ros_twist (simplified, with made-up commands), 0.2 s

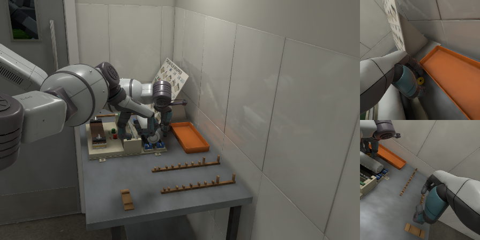R 691 -156 978, 0 0 -100, 100 2 0, 23, tips 24 28 133, 25 89 135, 9 54 93. L 887 219 824, 0 -1 -100, -25 -97 1, 40, tips 22 -28 153, 34 -89 155, 9 -88 155. Base. Camera 523 -1140 1476, 28 88 -39, 96 -28 5

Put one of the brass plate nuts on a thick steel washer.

right_twist: {linear: {x: 0.000, y: 0.000, z: 0.000}, angular: {x: 0.00, y: 0.00, z: 0.00}}
right_gripper: {position: 0.024}
right_thumb: {thumb_x: 0.000, thumb_y: 0.000, thumb_z: 0.000}
right_index: {index_x: 0.000, index_y: 0.000, index_z: 0.000}
right_middle: {middle_x: 0.000, middle_y: 0.000, middle_z: 0.000}
left_twist: {linear: {x: -0.001, y: 0.000, z: -0.017}, angular: {x: 0.00, y: 0.00, z: 0.00}}
left_gripper: {position: 0.040}
left_thumb: {thumb_x: 0.000, thumb_y: 0.000, thumb_z: 0.000}
left_index: {index_x: 0.000, index_y: 0.000, index_z: 0.000}
left_middle: {middle_x: 0.000, middle_y: 0.000, middle_z: 0.000}
cmd_vel: {linear: {x: 0.000, y: 0.000}, angular: {z: 0.00}}
